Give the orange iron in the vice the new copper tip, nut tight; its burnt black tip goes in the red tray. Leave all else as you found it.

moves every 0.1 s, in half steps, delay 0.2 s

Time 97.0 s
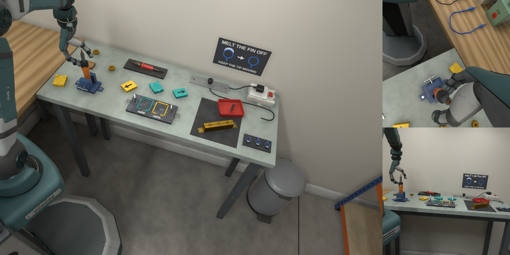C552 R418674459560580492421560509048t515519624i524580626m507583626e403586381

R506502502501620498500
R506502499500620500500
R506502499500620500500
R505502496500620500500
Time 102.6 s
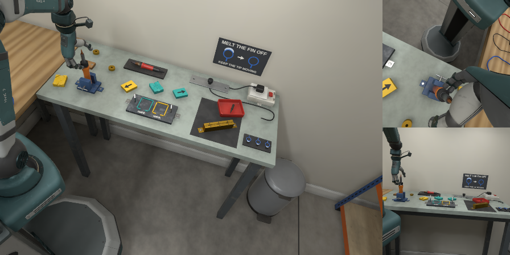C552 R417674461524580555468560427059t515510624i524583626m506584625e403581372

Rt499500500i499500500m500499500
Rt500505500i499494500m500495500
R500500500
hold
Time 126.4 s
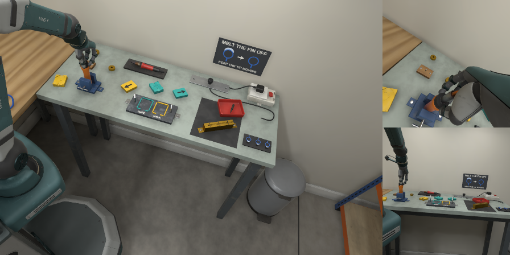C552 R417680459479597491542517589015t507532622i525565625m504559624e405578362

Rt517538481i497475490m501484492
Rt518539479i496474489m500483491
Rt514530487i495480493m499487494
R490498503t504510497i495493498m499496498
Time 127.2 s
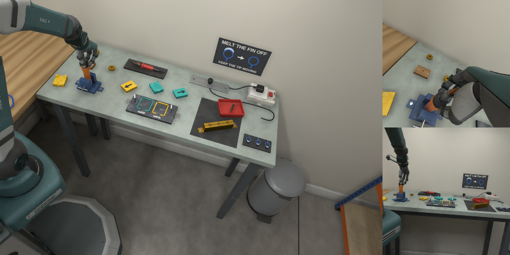C552 R418680459478597492544517588017t507531622i527566625m505560624e405578363

Rt508490502i497506500m501512501
Rt506494502i498502500m501511501
Rt503499501m501503501
R502500501m500498500
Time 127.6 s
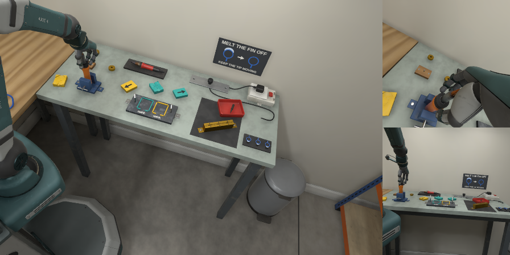C552 R417680459478597492544517588037t513521624i525573625m506573625e405578363

Rm500497500
R500500500
hold
Rt501494500i500506500m500506500
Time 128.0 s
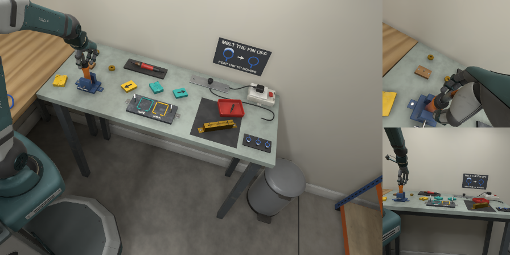C552 R417680459478597492544518588037t514521624i524572625m506573625e405578363

Rt501493500i500507500m500507500
hold
hold
R500494500t500495500i500505500m500505500
R500464500t500485500i500515500m500515500
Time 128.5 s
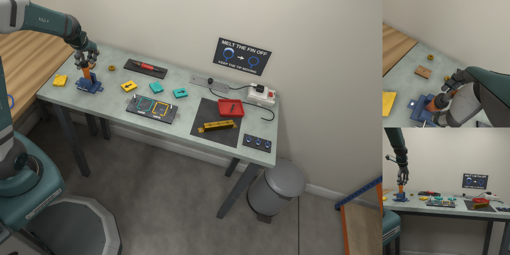C552 R417680459478597492544517588049t515515624i524579625m506579625e405578363

R500428500501498498500
R502394497508496496500
R506378492517492490500t500496500
R516374482538480476500t500487499i499510500m500513500
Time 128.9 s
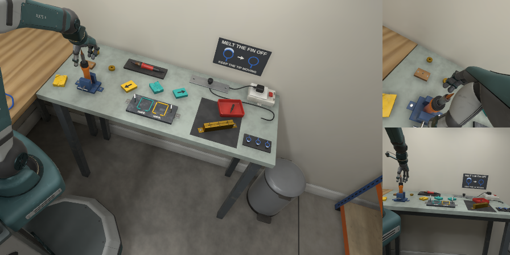C552 R417670459479597492543516589076t515502624i524593625m507593625e403576356

R523384472557472461500
R522410471556476459500i500509499
R516436479541484466500
R509468492523492480500
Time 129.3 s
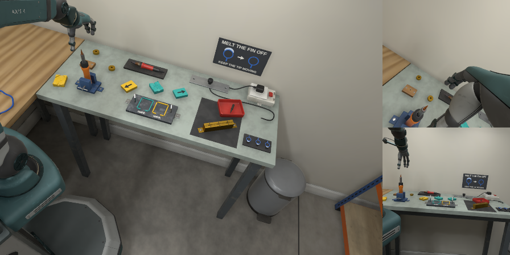C552 R421645456498598521530480593096t515489623i524603625m507605625e399574332

R504490498
hold
hold
hold
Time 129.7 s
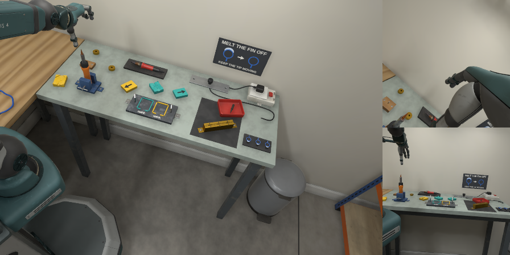C552 R423638455508593535521464591096t515488623i524604625m507606625e397574327

hold
hold
hold
hold
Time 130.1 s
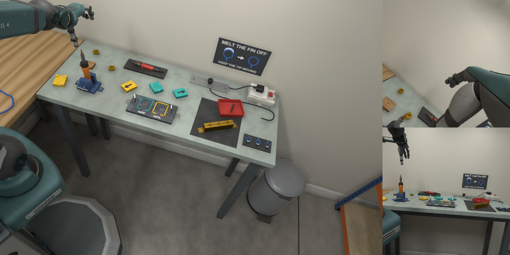C552 R423639455508593535521464591096t515488623i524604625m507606625e398574327

hold
hold
hold
hold
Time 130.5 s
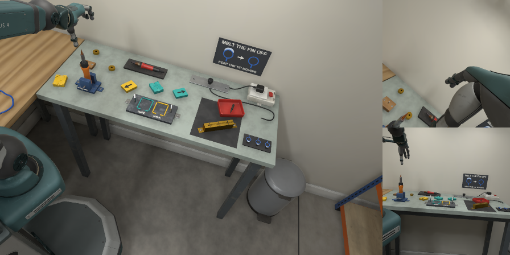C552 R423639455508593535522464591096t515488623i524604625m507606625e398574327

hold
hold
hold
hold
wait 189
done
